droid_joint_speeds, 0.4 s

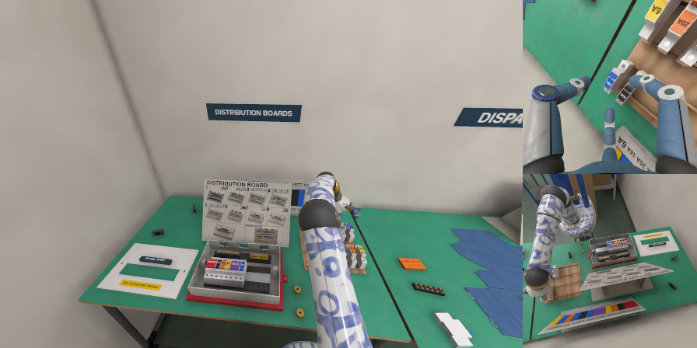R joints -13 53 -37 65 -4 61 -97, 649 -195 124, 2 -54 -84, 1 84 -54, 64, tips 0 -40 147, 35 20 147, -35 20 146. Torso joints 522. Base. Camera 30 158 720, 86 6 -51, 7 -100 0

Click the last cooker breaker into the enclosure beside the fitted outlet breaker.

[-0.03, 0.11, -0.05, 0.04, 0.09, -0.10, -0.01, 0.60, 0.000, 0.014, 0.001, -0.015, -0.009, 0.001, 0.011, -0.006, 0.000, -0.002, 0.000, 0.000, 0.000]
